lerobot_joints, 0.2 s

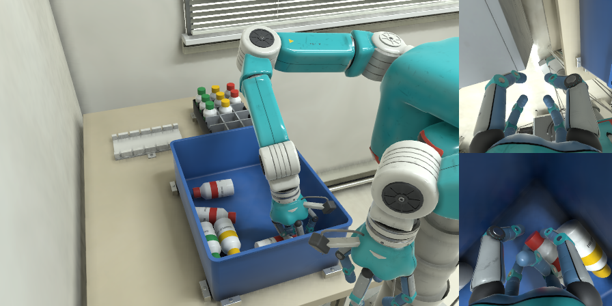R joints 92 46 -98 102 -74 57 -103, 417 -109 32, -14 21 -97, 97 -16 -17, 1, tips 0 -31 123, 19 0 127, 0 -17 79, -18 0 126. L joints 116 45 -100 89 -61 77 -15, 482 123 200, -1 1 -100, 27 -96 -1, 43, tips 0 28 123, 28 0 123, 0 -28 123, -28 0 123. Torso joints 389. Base. Camera 818 296 693, -40 -69 -60, -86 50 -1
{"right_j1.pos": 92.0, "right_j2.pos": 46.5, "right_j3.pos": -97.6, "right_j4.pos": 102.3, "right_j5.pos": -73.7, "right_j6.pos": 57.5, "right_j7.pos": -103.4, "right_grip.pos": 1, "right_thumb_x.pos": 0.0, "right_thumb_y.pos": -31.3, "right_thumb_z.pos": 123.3, "right_index_x.pos": 19.1, "right_index_y.pos": 0.0, "right_index_z.pos": 126.9, "right_middle_x.pos": 0.0, "right_middle_y.pos": -17.0, "right_middle_z.pos": 79.4, "right_ring_x.pos": -18.0, "right_ring_y.pos": 0.0, "right_ring_z.pos": 126.4, "left_j1.pos": 115.6, "left_j2.pos": 44.8, "left_j3.pos": -100.5, "left_j4.pos": 89.3, "left_j5.pos": -60.8, "left_j6.pos": 76.7, "left_j7.pos": -14.6, "left_grip.pos": 34, "left_thumb_x.pos": 0.0, "left_thumb_y.pos": 28.1, "left_thumb_z.pos": 123.0, "left_index_x.pos": 27.8, "left_index_y.pos": 0.0, "left_index_z.pos": 123.1, "left_middle_x.pos": 0.0, "left_middle_y.pos": -28.0, "left_middle_z.pos": 123.3, "left_ring_x.pos": -28.1, "left_ring_y.pos": 0.0, "left_ring_z.pos": 123.0, "t1.pos": 388.8, "forward.pos": 0.0, "left.pos": 0.0, "turn_left.pos": 0.0}

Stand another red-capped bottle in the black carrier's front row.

{"right_j1.pos": 91.9, "right_j2.pos": 46.4, "right_j3.pos": -97.6, "right_j4.pos": 102.2, "right_j5.pos": -73.8, "right_j6.pos": 57.4, "right_j7.pos": -103.4, "right_grip.pos": 1, "right_thumb_x.pos": 0.0, "right_thumb_y.pos": -31.2, "right_thumb_z.pos": 123.3, "right_index_x.pos": 11.4, "right_index_y.pos": 0.0, "right_index_z.pos": 124.4, "right_middle_x.pos": 0.0, "right_middle_y.pos": -16.9, "right_middle_z.pos": 79.4, "right_ring_x.pos": -10.8, "right_ring_y.pos": 0.0, "right_ring_z.pos": 124.0, "left_j1.pos": 115.6, "left_j2.pos": 44.8, "left_j3.pos": -100.5, "left_j4.pos": 89.3, "left_j5.pos": -60.8, "left_j6.pos": 76.7, "left_j7.pos": -14.6, "left_grip.pos": 34, "left_thumb_x.pos": 0.0, "left_thumb_y.pos": 27.9, "left_thumb_z.pos": 123.0, "left_index_x.pos": 28.1, "left_index_y.pos": 0.0, "left_index_z.pos": 123.0, "left_middle_x.pos": 0.0, "left_middle_y.pos": -28.1, "left_middle_z.pos": 123.3, "left_ring_x.pos": -28.0, "left_ring_y.pos": 0.0, "left_ring_z.pos": 123.1, "t1.pos": 388.7, "forward.pos": 0.0, "left.pos": 0.0, "turn_left.pos": 0.0}
